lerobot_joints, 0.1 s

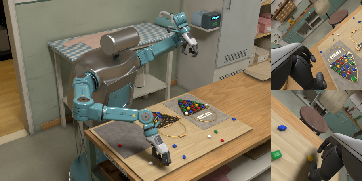R joints 118 49 -103 89 64 -66 65, 681 -315 851, 0 0 -100, 95 -30 0, 20, tips 17 22 106, 17 72 108, 6 44 74. L joints 134 65 -61 114 99 -105 41, 451 292 1116, 0 -1 -100, -98 19 -1, 21, tips 16 -22 107, 17 -72 108, 6 -44 74. Torso joints 140. Base. Camera 1322 -1333 1842, -54 70 -46, 79 62 1
{"right_j1.pos": 117.5, "right_j2.pos": 49.1, "right_j3.pos": -103.4, "right_j4.pos": 88.8, "right_j5.pos": 63.8, "right_j6.pos": -65.5, "right_j7.pos": 64.8, "right_grip.pos": 21, "right_thumb_x.pos": 16.6, "right_thumb_y.pos": 22.2, "right_thumb_z.pos": 106.0, "right_index_x.pos": 16.6, "right_index_y.pos": 71.8, "right_index_z.pos": 108.2, "right_middle_x.pos": 6.4, "right_middle_y.pos": 43.6, "right_middle_z.pos": 74.2, "left_j1.pos": 133.9, "left_j2.pos": 65.1, "left_j3.pos": -60.8, "left_j4.pos": 113.8, "left_j5.pos": 99.1, "left_j6.pos": -104.8, "left_j7.pos": 41.0, "left_grip.pos": 22, "left_thumb_x.pos": 16.4, "left_thumb_y.pos": -21.7, "left_thumb_z.pos": 106.7, "left_index_x.pos": 16.7, "left_index_y.pos": -72.0, "left_index_z.pos": 107.5, "left_middle_x.pos": 6.1, "left_middle_y.pos": -43.6, "left_middle_z.pos": 74.0, "t1.pos": 140.2, "forward.pos": 0.0, "left.pos": 0.0, "turn_left.pos": 0.0}

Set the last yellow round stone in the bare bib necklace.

{"right_j1.pos": 116.3, "right_j2.pos": 48.5, "right_j3.pos": -103.5, "right_j4.pos": 88.7, "right_j5.pos": 62.6, "right_j6.pos": -64.9, "right_j7.pos": 66.0, "right_grip.pos": 19, "right_thumb_x.pos": 17.1, "right_thumb_y.pos": 24.2, "right_thumb_z.pos": 106.0, "right_index_x.pos": 17.1, "right_index_y.pos": 67.2, "right_index_z.pos": 107.2, "right_middle_x.pos": 6.4, "right_middle_y.pos": 43.7, "right_middle_z.pos": 73.5, "left_j1.pos": 133.9, "left_j2.pos": 65.1, "left_j3.pos": -60.8, "left_j4.pos": 113.8, "left_j5.pos": 99.1, "left_j6.pos": -104.8, "left_j7.pos": 41.0, "left_grip.pos": 22, "left_thumb_x.pos": 16.4, "left_thumb_y.pos": -21.6, "left_thumb_z.pos": 106.7, "left_index_x.pos": 16.1, "left_index_y.pos": -71.7, "left_index_z.pos": 107.5, "left_middle_x.pos": 6.1, "left_middle_y.pos": -43.5, "left_middle_z.pos": 73.3, "t1.pos": 140.2, "forward.pos": 0.0, "left.pos": 0.0, "turn_left.pos": 0.0}
